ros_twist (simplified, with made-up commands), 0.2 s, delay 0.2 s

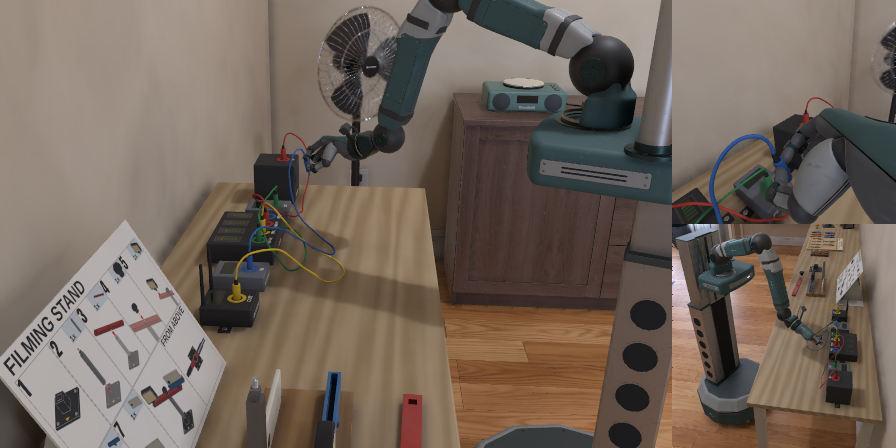R 718 -47 153, 64 42 -64, 65 -74 17, 1, tips 18 35 107, 20 57 108, 6 45 63. Base. Camera -105 1453 698, 41 -83 -38, -90 -44 1

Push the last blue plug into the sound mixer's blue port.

twist: {linear: {x: 0.099, y: 0.108, z: -0.006}, angular: {x: 0.56, y: -0.17, z: -0.08}}
gripper: {position: 0.000}
thumb: {thumb_x: 0.000, thumb_y: 0.000, thumb_z: 0.000}
index: {index_x: 0.000, index_y: 0.000, index_z: 0.000}
middle: {middle_x: 0.000, middle_y: 0.000, middle_z: 0.000}
cmd_vel: {linear: {x: 0.000, y: 0.000}, angular: {z: 0.00}}
